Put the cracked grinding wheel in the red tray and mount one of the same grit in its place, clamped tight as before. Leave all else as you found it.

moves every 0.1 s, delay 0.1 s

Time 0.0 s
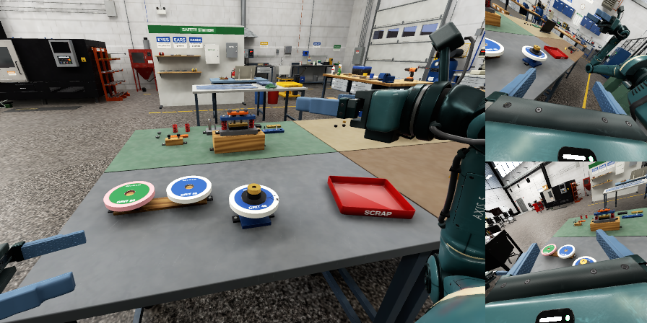C526 R534521348438506578579506562110e592588311 L445564305587506550550475417110e407613224 E474526

hold
B500499499
B501495497
B503490494
B505484490
B506479487
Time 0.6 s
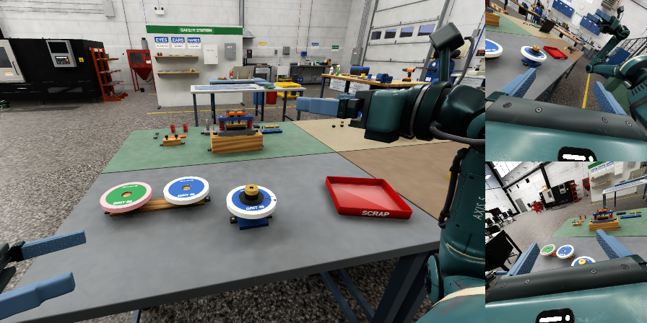C526 R534521348438506578579506562110e592588311 L445564306587506550550475417110e408613224 E474526

B507476485
B507472482
B508469480
B509466479
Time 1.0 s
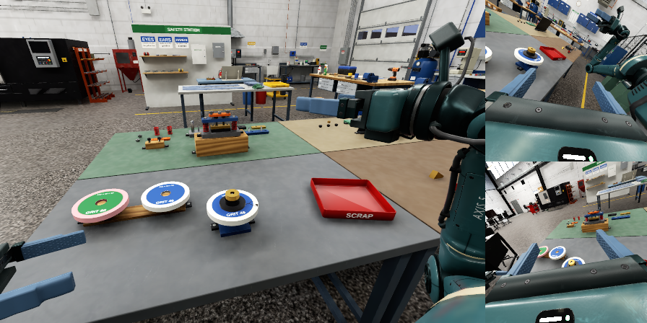C526 R534521348438506578579506562110e592588311 L445564305587506550550475417110e408613224 E474526

B510465478
B510463477
B509463477
B509464477
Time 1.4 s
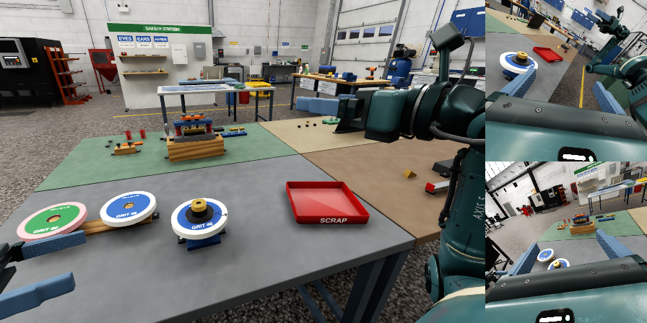C526 R534521348438506578579506562110e594588311 L445564305587506550550475417110e409613226 E474526

B509465477
B509467479
B509469481
B508472482
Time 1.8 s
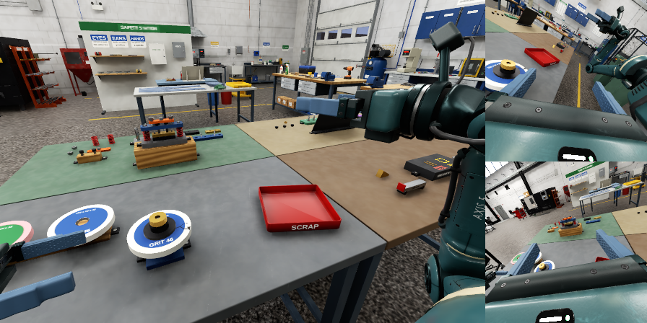C526 R534521348438506578578506562110e591588310 L445564305587507550550475417110e407613224 E474526

B506476484
B505481487
B504485491
B503490494
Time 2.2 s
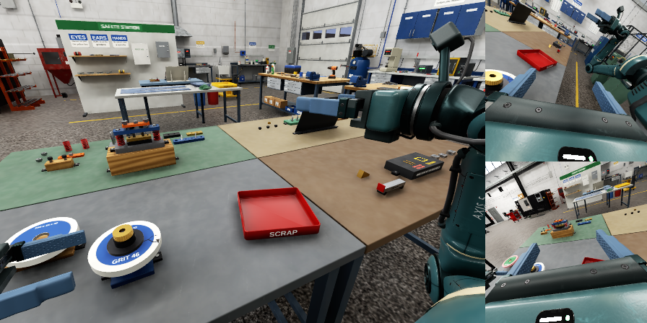C526 R534521348438506578578506562110e591588310 L445564305587507550550475417110e407613224 E474526

B502495497
hold
hold
hold
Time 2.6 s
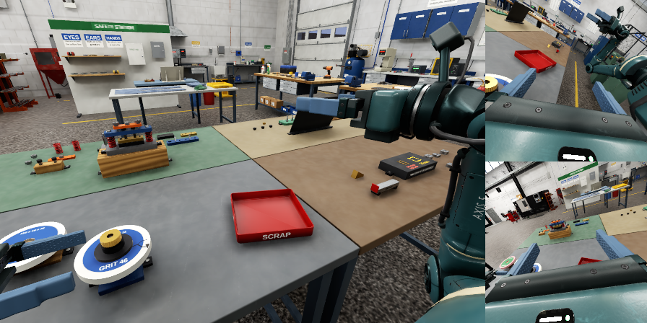C526 R534521348438506578578506562110e591588310 L445564305587506550550475417110e407613224 E474526

hold
hold
E510505
E534515
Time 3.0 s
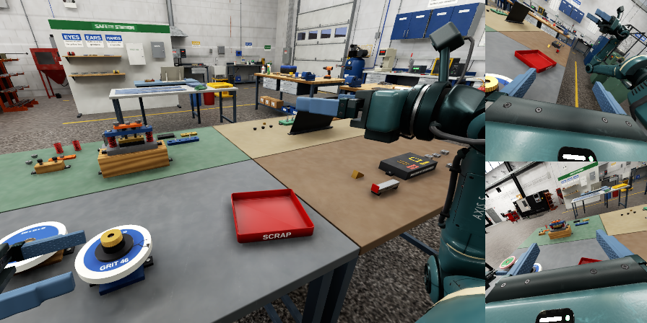C526 R534521348438506578579506562110e592588310 L445564306587506550550475417110e407613224 E474526

E562528
E579536
E574534
E550523
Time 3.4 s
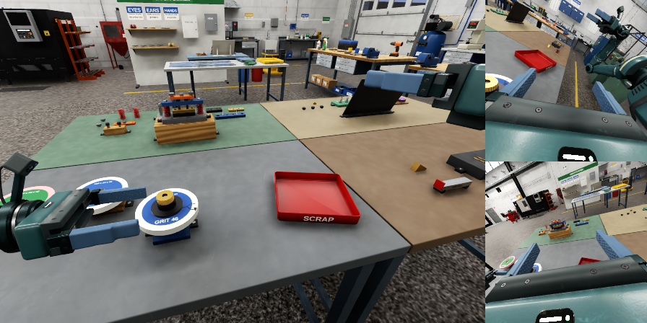C533 R563519336460506591591506540110e609586286 L466562317596506526527475407110e409610248 E488533

hold
hold
hold
hold
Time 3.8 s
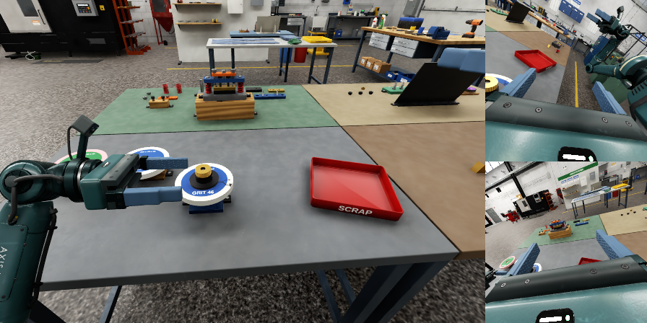C536 R576518328472506596596506528110e616585272 L478561322599506514515475404110e413609260 E496536

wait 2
L505502506508496508460
L509504513517492516460
L511506517522492523460
L510507520525493527462
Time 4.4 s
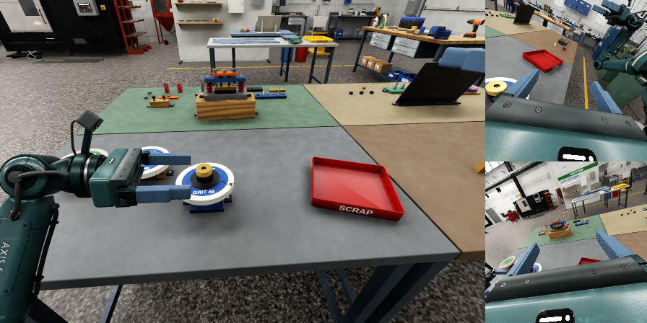C536 R576517327472506596596506528110e616585271 L480561324597516521523489403096e411607262 E496536

L508507521526496530500
L506507520525499532500e494474530
L505507519523503534500e497470532
L504506519521506535500e499466532
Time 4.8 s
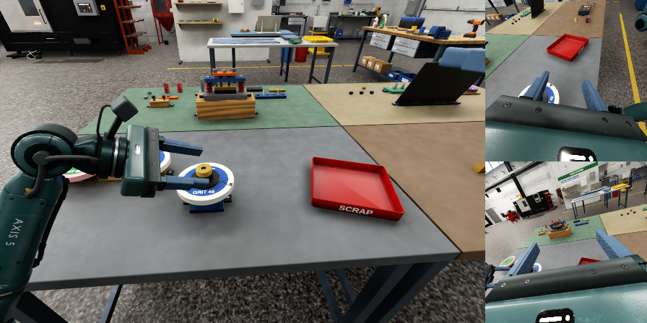C536 R576517327472506596596506528110e616584272 L484564333581544538523537410060e407597274 E496536

L501506519518510535500e501463532
L500507518515514536500e505463531
L499507518512518536500e509462529
L498506517509522535500e511462526
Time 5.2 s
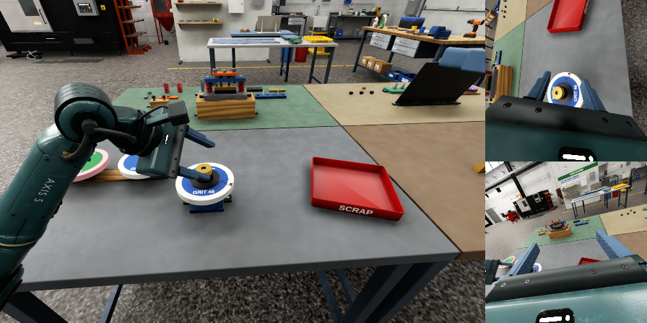C536 R576517327472506596596506528110e616585271 L485568342553572545475563427058e409577291 E496536

L497507516506526534500e513463523
L496507516503529532500e515465520
L496507515499532530500e513461517
L495507515496535528500e511456514
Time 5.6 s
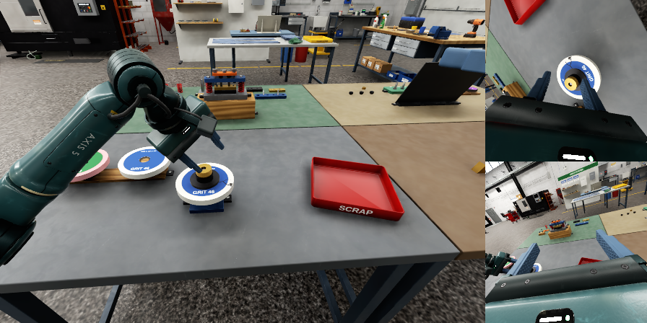C536 R576518327472506596596506528110e616585271 L484571349530588537428546449058e413566298 E496536

L493507515494538524500e512458511
L492508514492540520500e517464510
L491510513489541516500e520474508
L491512512488540512500e522478506
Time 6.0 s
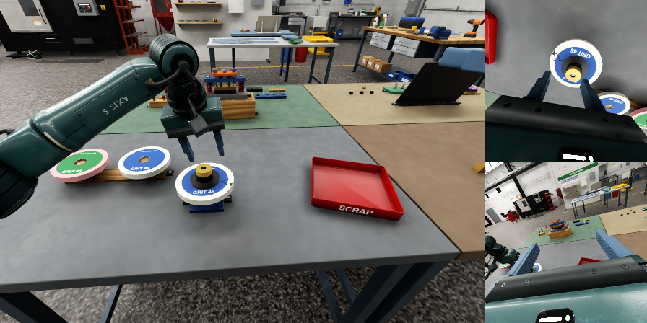C536 R576517327472506596596506528110e616584272 L481574355509598517401510496058e419548303 E496536

L493514509491531508500e517488504
L495513506495521504500e510498502
L497509503497511501500e506501502
hold
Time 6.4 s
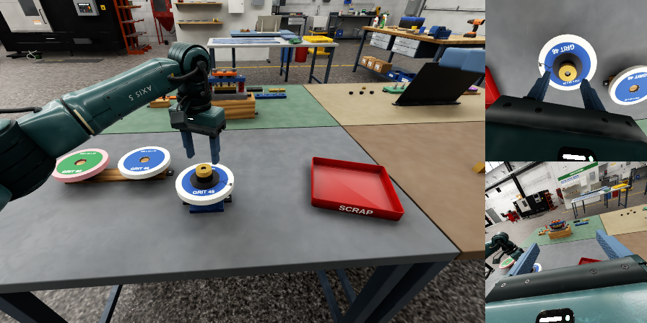C536 R576517327472506596596506528110e616585272 L478580359500600500410500543058e427542305 E496536

hold
L500500500500500500500
hold
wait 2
L500508500501499501500
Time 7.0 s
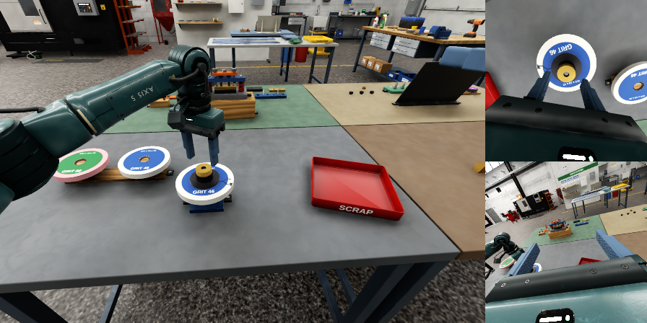C536 R576517327472506596596506528110e616584272 L477580360500600500410500544058e427542305 E496536

L499516500501498501500
L499518500
L499515500
L500512499
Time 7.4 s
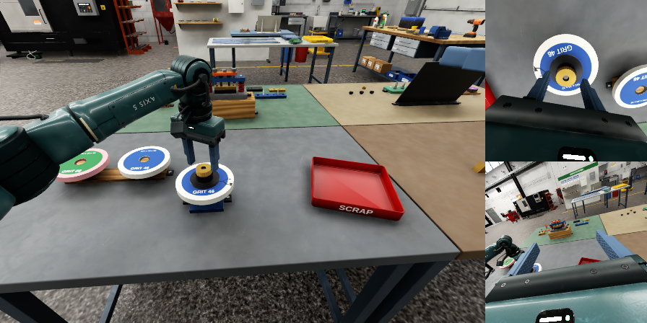C536 R576517327472506596596506528110e616584272 L477585360499600501410499543058e427545305 E496536

L500509499
L500505500
hold
hold
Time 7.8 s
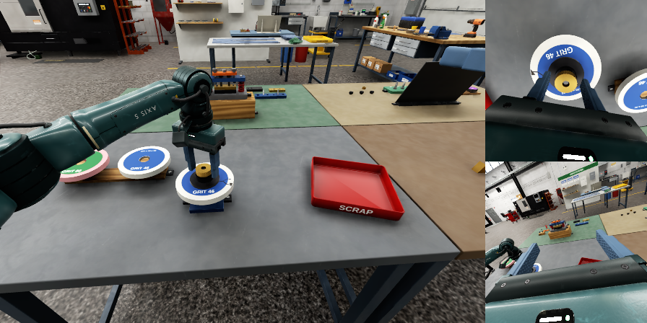C536 R576517327472506596596506528110e616584272 L477589359499600501410499543058e426547305 E496536

L500500500500500500460
L500500500500500500460
L500500500500500500460
L500500500500500500460
L500500500500500500460
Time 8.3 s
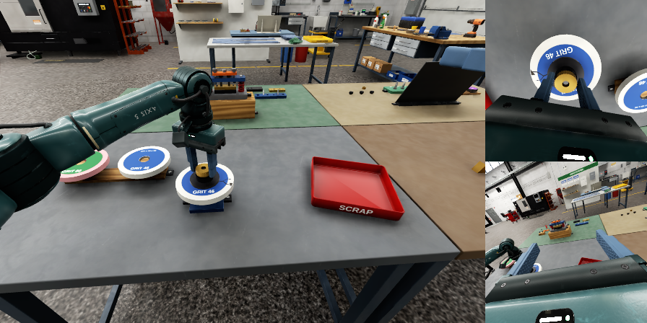C536 R576517327472506596596506528110e616584272 L477589359499600501410499543040e426547305 E496536

hold
L500500500500497500500
L500500500500484500500
L500500500500468500500
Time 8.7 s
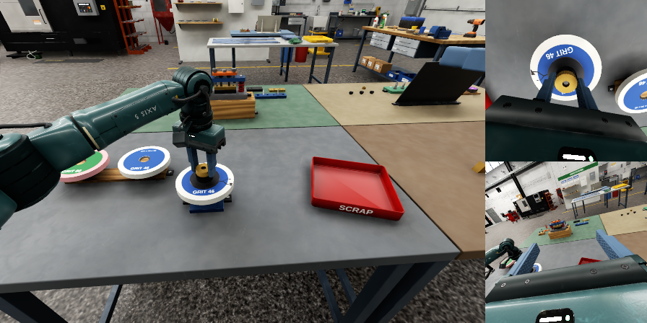C536 R576517327472506596596506528110e616584272 L477589359499600501409499541039e426547305 E496536

L500500500501454500500
L500500501501445500500
L500500501500441500500
L499500500500440500500
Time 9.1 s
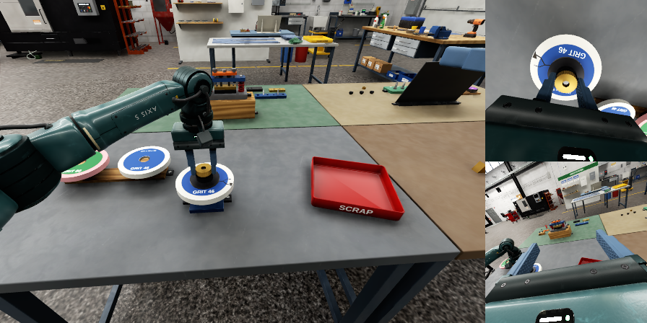C536 R576517327472506596596506528110e616584272 L477589360499600501405500469039e426548305 E496536

L499500500501440500500
L499500500501440500500
L499500500500439500500e503506501
L499500500500439500500
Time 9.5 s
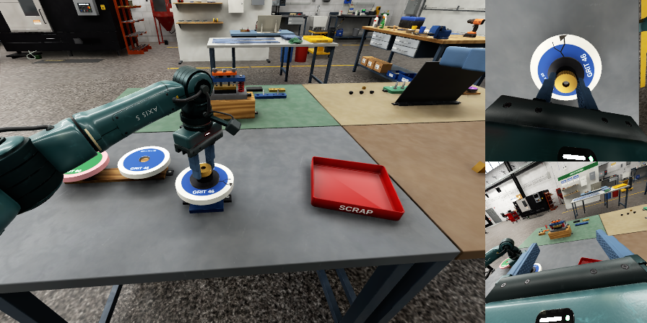C536 R576517327472506596596506528110e616584272 L477589360499600501455500411039e426548305 E496536

L498500500501440500500
L498500500501440500500
L498500499501440500500
L498500499501440501500
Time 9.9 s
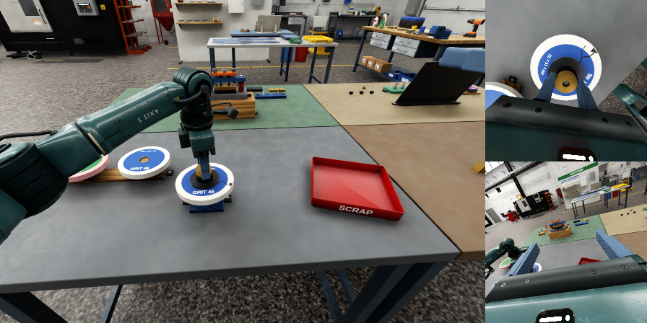C536 R576518327472506596596506528110e616585271 L477589360500600501542501409039e427550305 E496536

L499500499500440501500
L499500499500440501500e500498500
L499500499500440501500
L499500498500440501500
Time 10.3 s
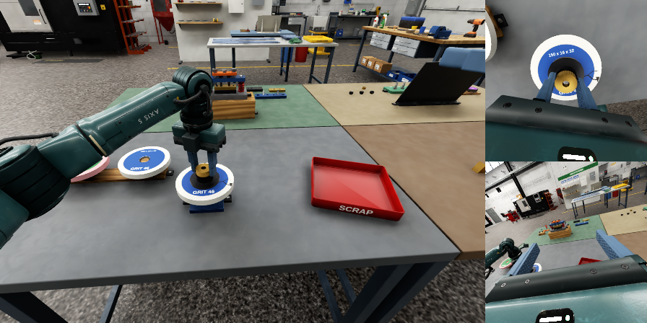C536 R576517327472506596596506528110e616585271 L477589360500600501597500476039e427551305 E496536

L499500498500440501500
L499500498500440500500
L500500498500441500500e499498500
L500500499500440500500
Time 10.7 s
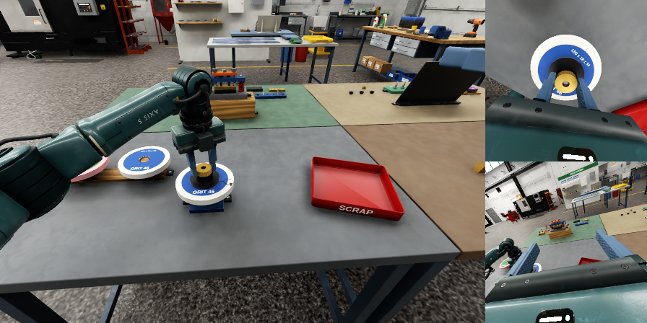C536 R576517327472506596596506528110e616584271 L477589360499600501572500569039e427551305 E496536

L500500499500440500500
L500500499500442500500
L500500499500449500500
L500500499500459500500
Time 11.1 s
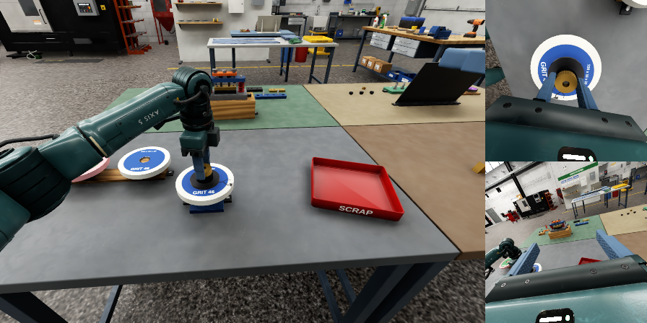C536 R576518327472506596596506528110e616585271 L477590360499600501493499600039e428553305 E496536

L500500500500477500500
L500500500500492500500
hold
hold
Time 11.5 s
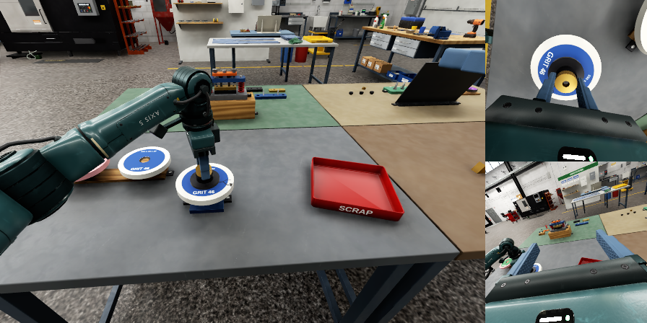C536 R576518327472506596596506528110e616585271 L477589360499600500465499594039e428553305 E496536

L500500500500516500510
L500500500500534500508
L500500500500547500500
L500500500500555500500
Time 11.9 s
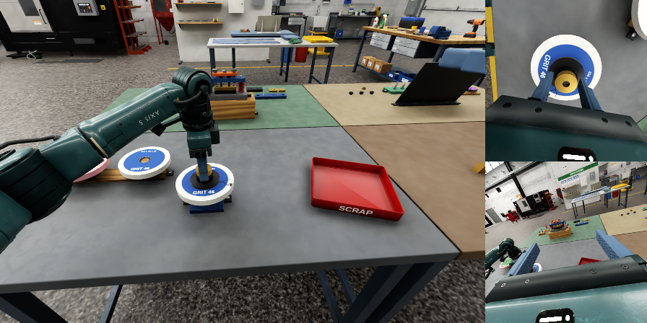C536 R576518327472506596596506528110e616585271 L477590360499600500488500599048e428552305 E496536

L500500500500559500500
L500500500500559500500
L500500500500559500500
L500500500500560500500
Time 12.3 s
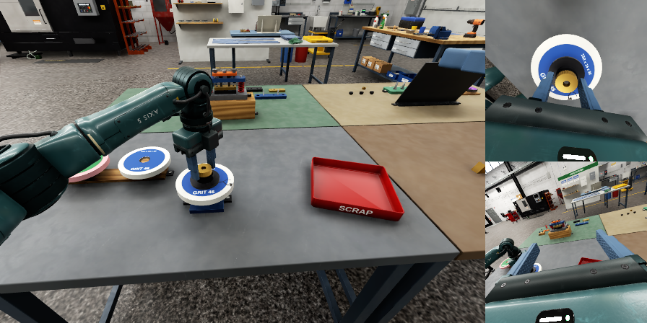C536 R576518327472506596596506528110e616585271 L477590360499600501567500574047e427550305 E496536

L500500500500560500500
L500500500500559500500
L500499500500560500500
L500499500500559500500
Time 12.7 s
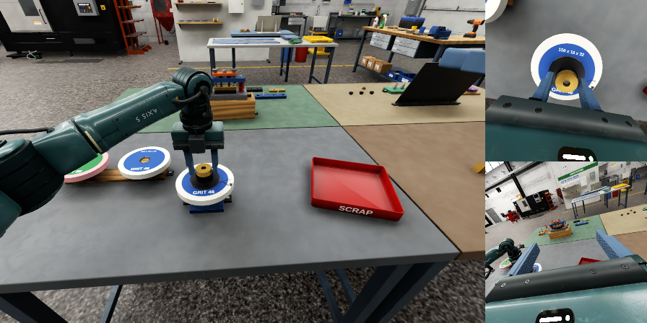C536 R576518327472506596596506528110e616585271 L477590360499600501600501494047e426549305 E496536

L500500500499559500500
L501500500499560501500
L501500500500560500500
L500500500500560500500
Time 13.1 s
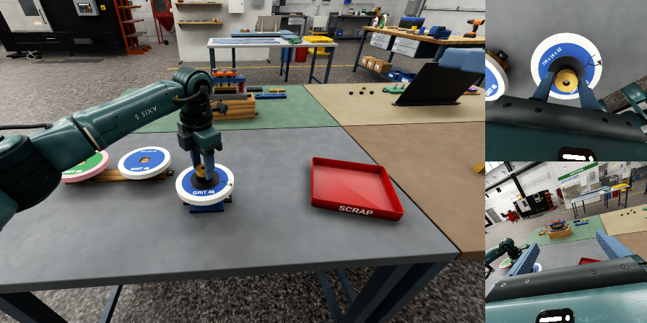C536 R576518327472506596596506528110e616585271 L477589360499600500558501418047e426547305 E496536

L499500500500559500500
L500500500499559500500
L500500500499559500500
L500500500500560500500
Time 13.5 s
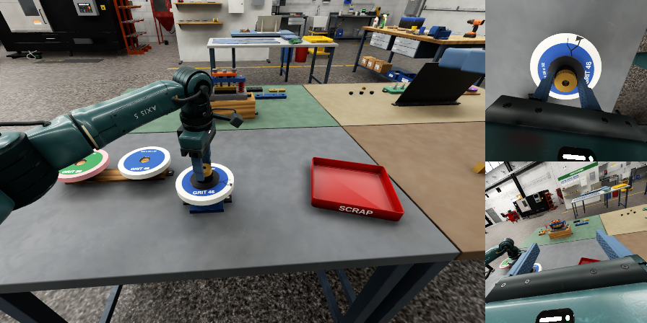C536 R576518327472506596596506528110e616585271 L477589360499600501472500404047e426546305 E496536

L500500500500560500500
L500500500500560500500
L500500500499559500500
L500500500499558500500
